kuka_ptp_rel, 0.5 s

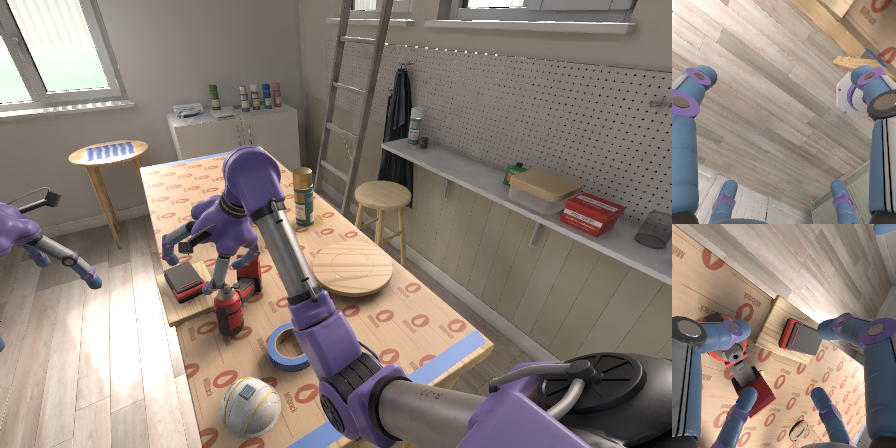R joints 38 1 101 76 -143 85, 700 -182 1099, 44 30 -84, 88 -35 33, 112, tips 0 -66 179, 65 0 179, 0 66 179, -65 0 179. L joints 75 -12 40 62 -157 151, 767 122 1131, 0 4 -100, -28 -96 -4, 195, tips 0 110 179, 110 0 179, 0 -110 179, -110 0 179. Camera 90 -56 1551, 66 -52 -54, -62 -78 0

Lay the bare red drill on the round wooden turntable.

R: PTP_REL {A1 -3.87, A2 7.16, A3 5.59, A4 18.45, A5 -6.56, A6 -9.77}
R: GRIP(112.1)
L: PTP_REL {A1 0.04, A2 0.02, A3 -0.10, A4 -0.12, A5 0.16, A6 -0.14}
